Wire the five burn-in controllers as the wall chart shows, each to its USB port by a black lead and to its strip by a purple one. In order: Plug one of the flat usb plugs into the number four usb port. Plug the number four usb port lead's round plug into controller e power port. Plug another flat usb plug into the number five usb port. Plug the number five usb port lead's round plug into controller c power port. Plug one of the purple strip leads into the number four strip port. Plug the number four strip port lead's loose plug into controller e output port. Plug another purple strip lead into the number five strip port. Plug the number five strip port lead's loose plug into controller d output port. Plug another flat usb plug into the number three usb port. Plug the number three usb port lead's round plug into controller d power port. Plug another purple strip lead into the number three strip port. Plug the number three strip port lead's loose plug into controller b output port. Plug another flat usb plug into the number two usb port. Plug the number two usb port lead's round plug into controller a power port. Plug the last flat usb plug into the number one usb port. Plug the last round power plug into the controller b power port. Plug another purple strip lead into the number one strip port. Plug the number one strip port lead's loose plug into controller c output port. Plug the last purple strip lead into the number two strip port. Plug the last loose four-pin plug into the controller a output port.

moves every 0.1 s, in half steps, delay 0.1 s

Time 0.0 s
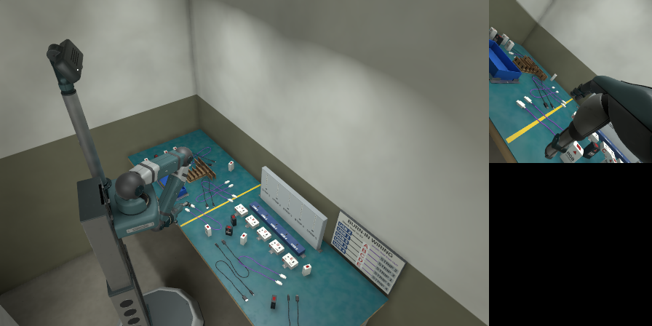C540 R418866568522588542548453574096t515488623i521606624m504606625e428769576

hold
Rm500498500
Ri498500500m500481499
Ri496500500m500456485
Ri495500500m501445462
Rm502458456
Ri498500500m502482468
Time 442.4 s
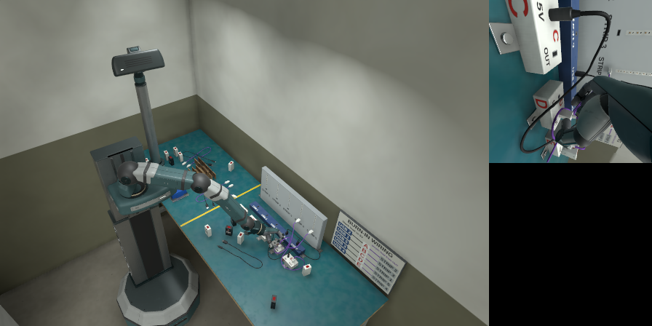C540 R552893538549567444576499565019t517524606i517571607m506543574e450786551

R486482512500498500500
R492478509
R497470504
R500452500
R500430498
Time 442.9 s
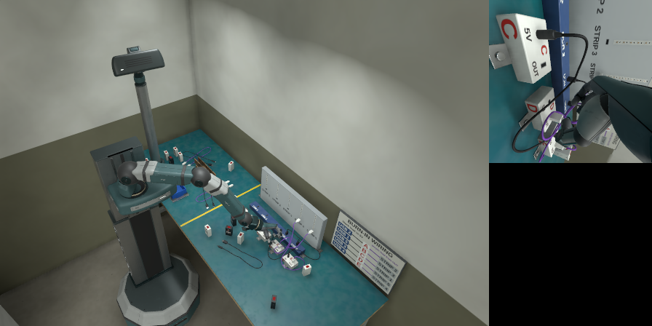C540 R550887541549567444576498565019t517524606i517571607m506543574e451777552

R500408498
R500396498
R500390498
R500394498
R500404498
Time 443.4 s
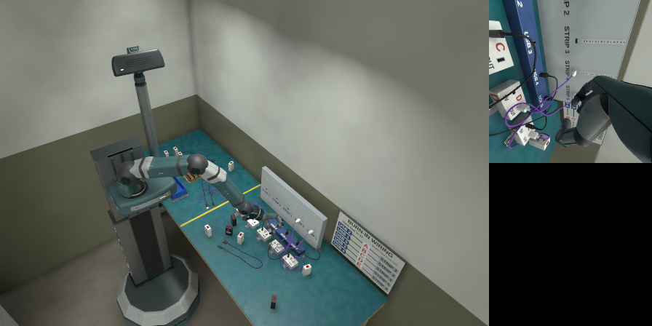C540 R550861541550567444576498565019t517524606i517571608m506543574e447754552

R500418498
R500440498
R498462498
R500482498
hold
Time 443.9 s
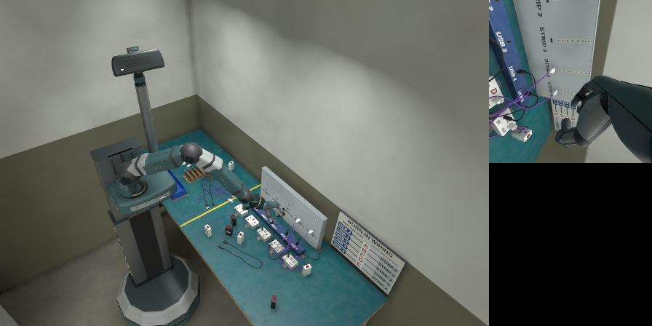C540 R550845540549567444576499565019t517524606i517571608m506543574e443744552

hold
hold
hold
R498498500504502501500
R496496497508504503500
R495494495512508504500
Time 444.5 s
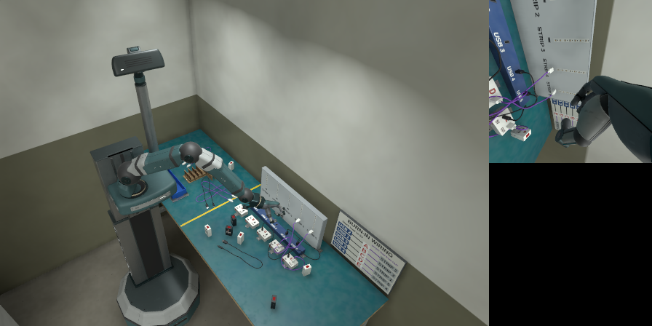C540 R550844540548569445577498564019t517524606i517571608m506543574e442743552

R495490495517512505500
R493488493523516508500
R491486490525520510500
R489486490527522510500
R491486490527522510500
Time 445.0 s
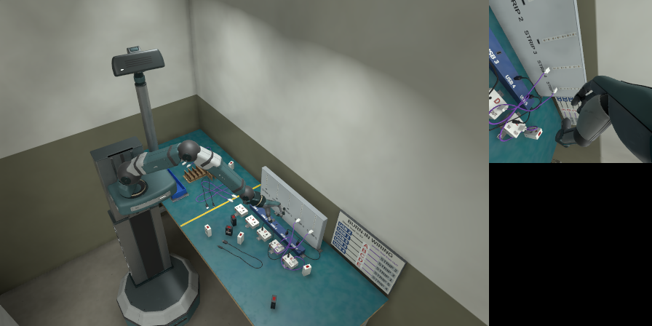C540 R547842539535582454586492551019t517524606i517571608m506543574e441740551

R491486490525522508500
R491486492525522508500
R489486492525524510500
R489486490525524510500
R489488490525524510500
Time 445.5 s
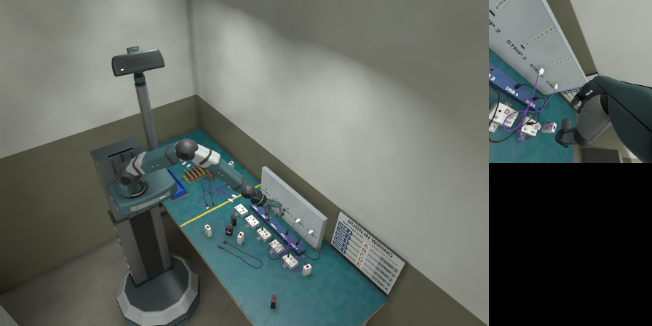C540 R544839537519593468595490529019t517524606i517571608m506543574e439737549

R491488490523526508500
R491488490523526508500
R489488490523526510500
R489488490523526510500
R489488490521526508500
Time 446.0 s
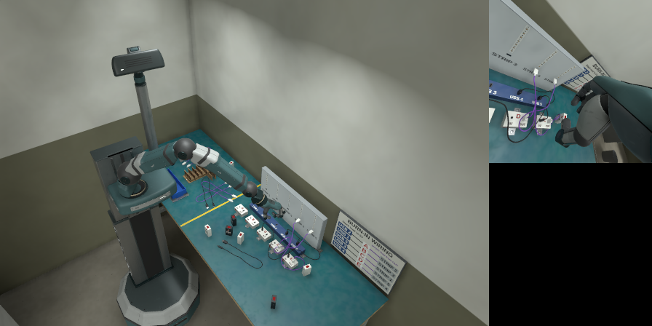C540 R541836536506599486600495504019t517524606i517571608m506543574e438735547

R491490490517522507500
R493492493515520507500
R495494495511514506500
R494496497508510503500
hold
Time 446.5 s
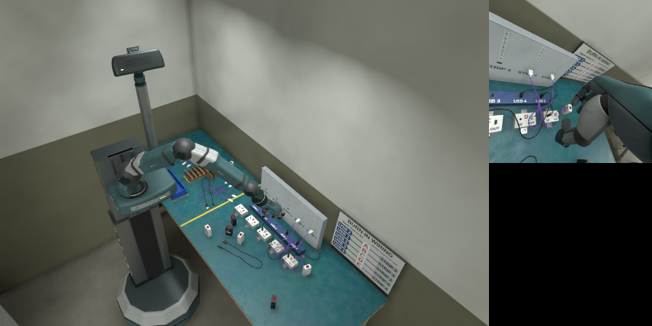C540 R539834535500600498599500488019t517524606i517571608m506543574e437734546

hold
hold
hold
B505500499
B513500498
B523500497
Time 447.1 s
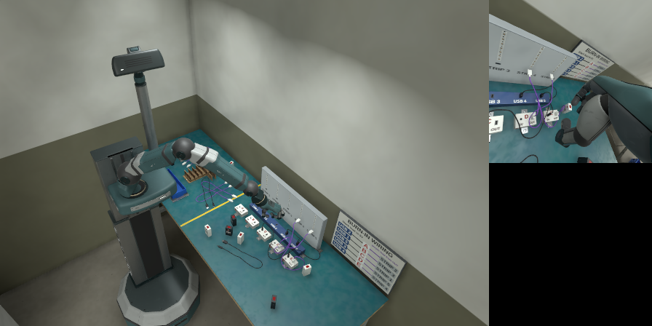C540 R540834533500600498599500487019t517524606i517571608m506543574e438734544

B532500496
B541500495
B548500494
B555500493
B561499491
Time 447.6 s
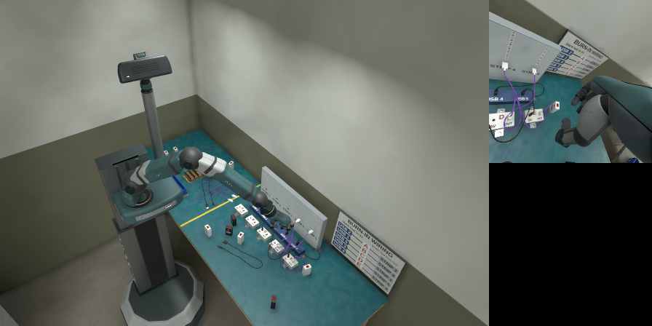C540 R552834511500600498599500485019t517524606i517571608m506543574e450734525

B566499491
B569499492
B571500493
B573499492
B572499491
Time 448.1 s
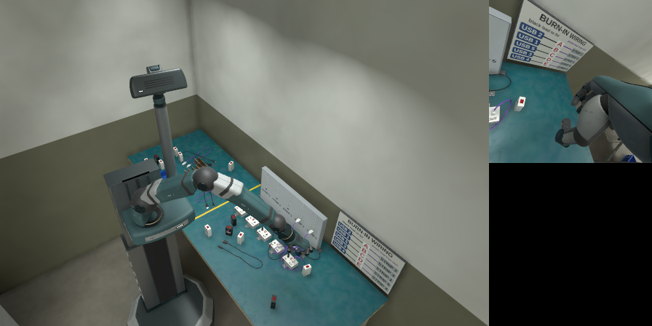C540 R570834475500600498598500482019t517524606i517571608m506543574e469734491

B569499491
B566500493
B561500493
B556500493
B549500493
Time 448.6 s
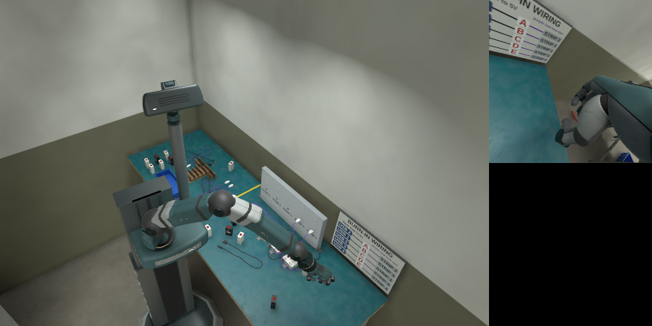C540 R586835440500600498598500479019t517524606i517571608m506543574e485734460

B542500494
B533500495
B524500497
B514500498
B505500500
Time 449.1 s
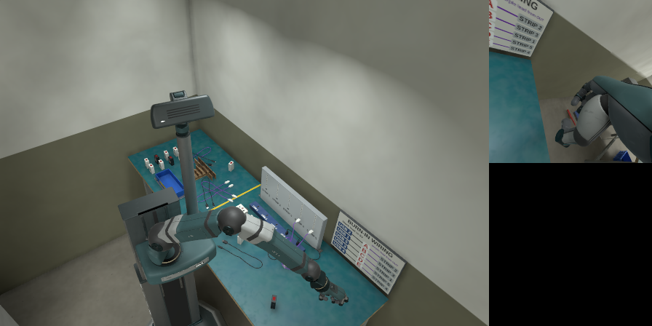C540 R593835423499600499598500478019t517524606i517571608m506543574e492734445

B497500507
B491500517
B486499528
R500498502 B481499538
R500498502 B476499547
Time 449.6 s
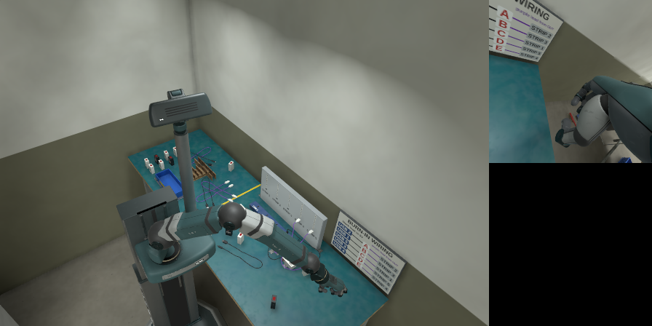C540 R594834441500600499599500485019t517524606i517571608m506543574e492734455

R500498502 B472498554
B468498563
R497500504 B465498569
B462497573
R498498502 B460497578
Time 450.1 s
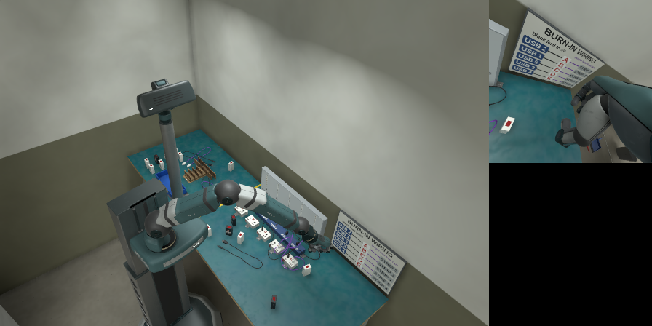C540 R587835498500600499600500509019t517524606i517571608m506543574e484734488

B459497580
B458497582
B458497582
B459497581
B460497578
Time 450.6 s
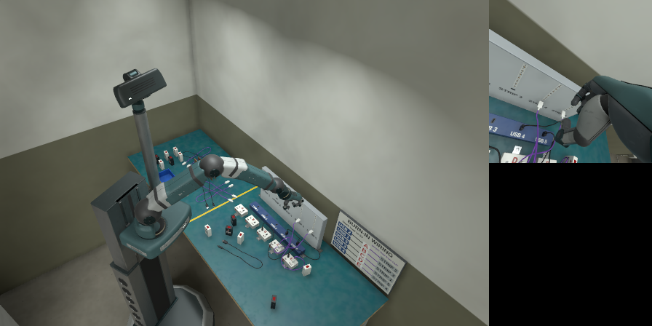C540 R559834565501600498593500538019t517524606i517571608m506543574e465734525

B462497575
B465497568
B468498562
R502500498 B472498553
R503500496 B477498545
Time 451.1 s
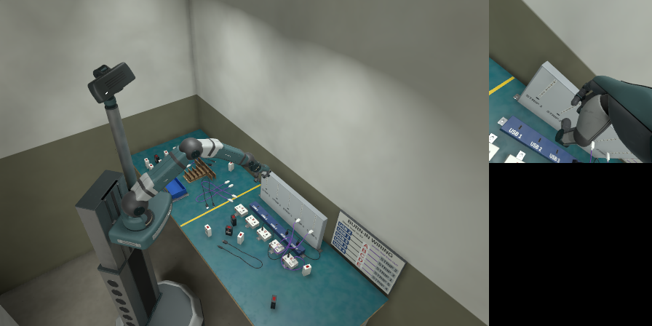C540 R523834612501600499581500559019t517524606i517571608m506543574e440734550

B482499536
B486499526
R502500498 B491499517
R502500498
R502500498
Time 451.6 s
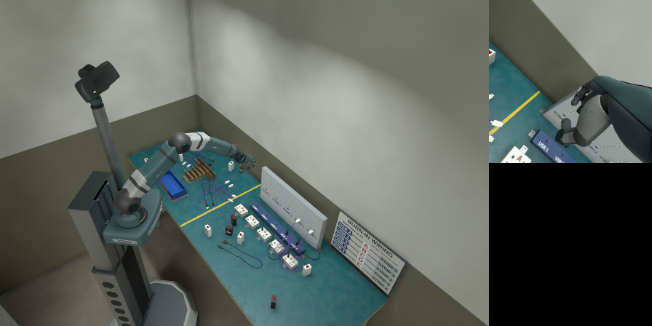C540 R508834626501600499576500566019t517524606i517571608m506543574e431734557

hold
hold
hold
hold
hold
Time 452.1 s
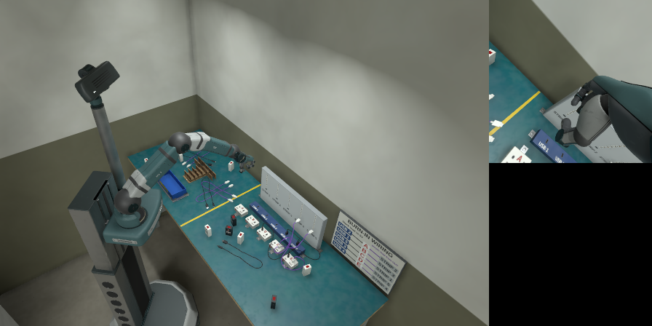C540 R508834626501600499575500566019t517524606i517571608m506543574e431734557

hold
hold
R498504489
R498510475500502500500
R495518455500506500500
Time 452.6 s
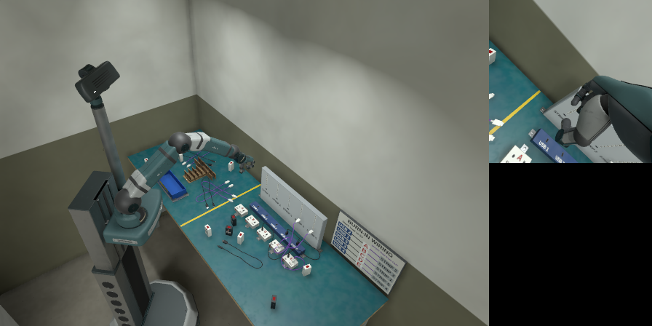C540 R508835623501600499576500565019t517524606i517571608m506543574e431733556

R490526436500508500500
R485536418500510500500
R481542408500510500500
R479544403500512500500
R476544403500512500500
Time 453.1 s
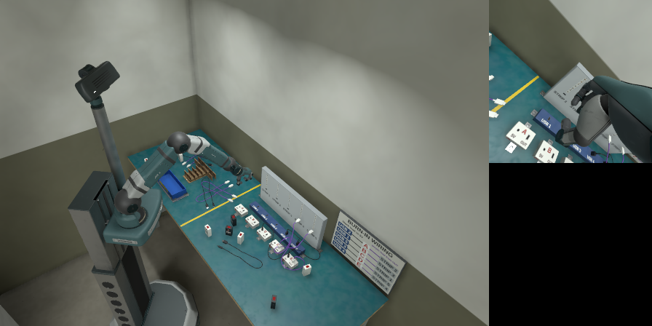C540 R504844605501600499581500559019t517524606i517571608m506543574e431729551

R473544404500512500500
R469546404498512502500
R467548405498512502500
R465548407500512500500
R460546408500512500500
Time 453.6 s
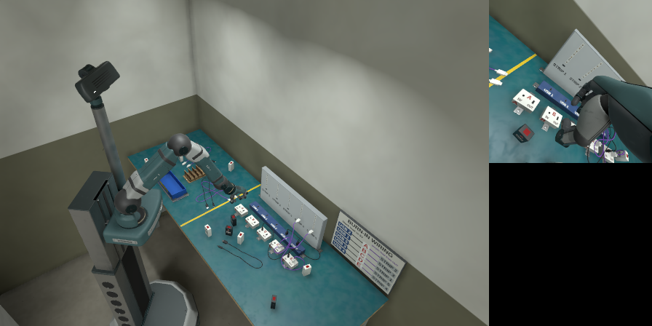C540 R494857579501600499587499549019t517524606i517571608m506543574e434727542

R456546410500512500500
R454548413500512502500
R451550415500512502500
R452552423498512500500
R455554432500510500500
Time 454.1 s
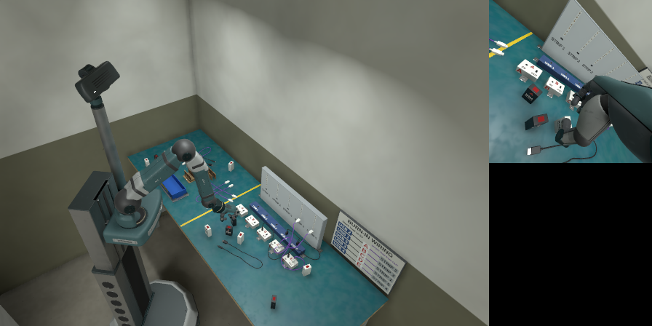C540 R482870557501600499592500539019t517524606i517571608m506543574e440731537

R464560447500508500500
R476568464500506500500
R487574480
R493576491
R499570496
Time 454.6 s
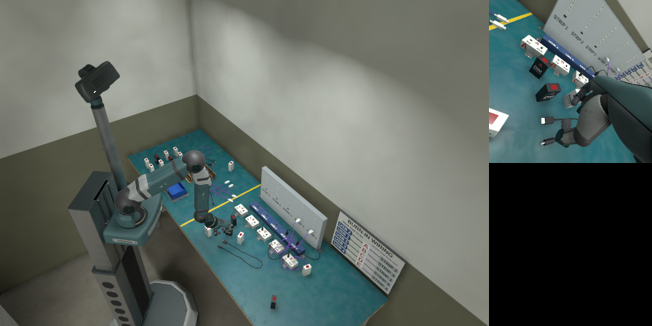C540 R476888549501600499594500534019t517524606i517571608m506543574e450747536

R500560498500500500500
R500542498
R500526500
R500512500
hold
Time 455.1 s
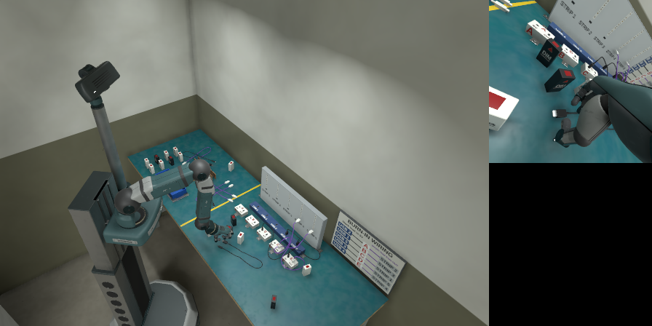C540 R476898549501600498594500534019t517524606i517571608m506543574e453757537

hold
R502506502498498500500
R501514506496494499500
R501524508496492499500
R501530508496492497500
R503528507496494497500
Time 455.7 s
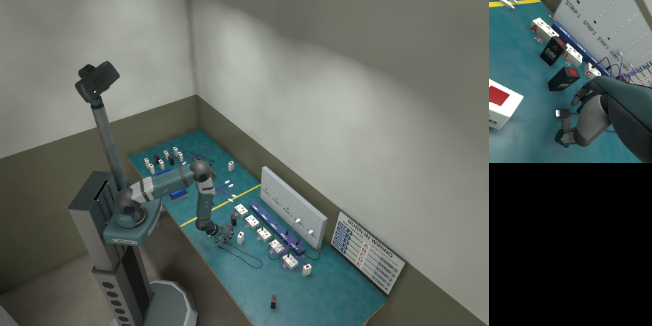C540 R476902550501600496592500538019t517524606i517571608m506543574e454762539

R502524502
R506516499
R509512493500502500500
R511504494
R509502493500502500500
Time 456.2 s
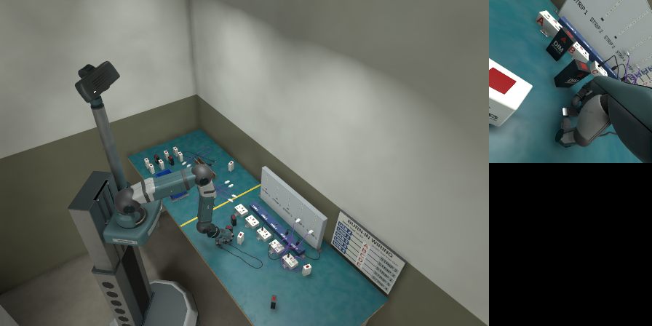C540 R478906550502600495592500539018t517524606i517570607m506543574e455765538

hold
Ri500501501
hold
Rt499500500
Ri499501502
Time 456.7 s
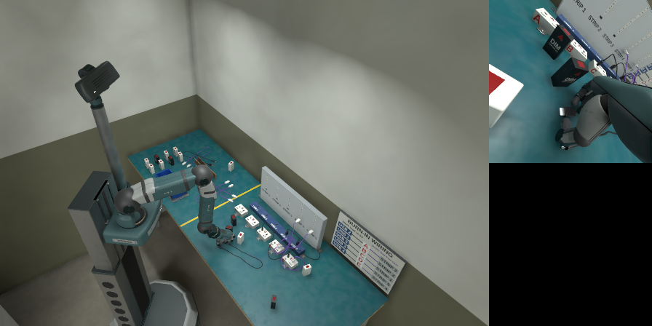C540 R478906549502600495592500539018t517524606i517570607m506543574e455765538

hold
Rt500505500i500496501
Rt501505500
Ri501495500
Ri501495500
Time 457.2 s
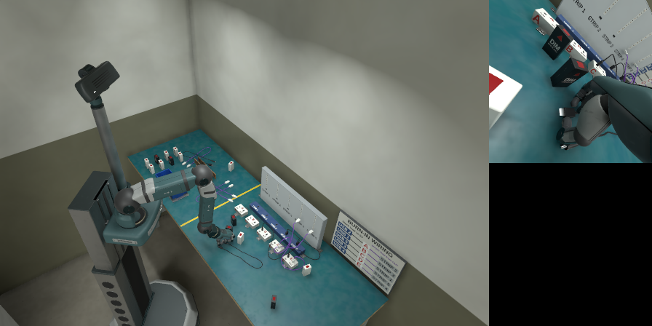C540 R479906549503600495592499539012t517528606i517566607m506543574e455765538

Rt500502500
Rt500499500i500496501
Rt500497500i500496501
Rt500499500i499500500
Rt500504499i500498499m500500499
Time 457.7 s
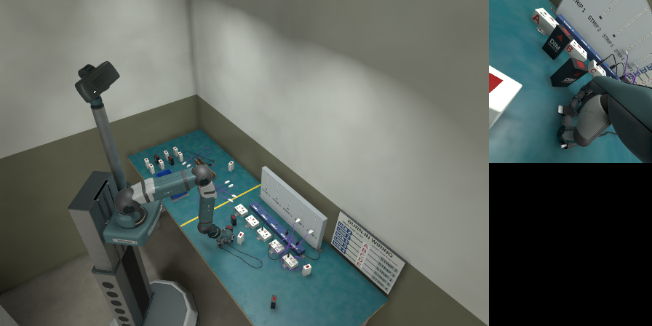C540 R479906549503600495592499539010t517527606i518561608m506543574e455765538

Rt501507498i501497498m500500497
Ri501495498
Rt501505499m500500497
Rt500504499i500496499m500500497
Ri501495499m500500497
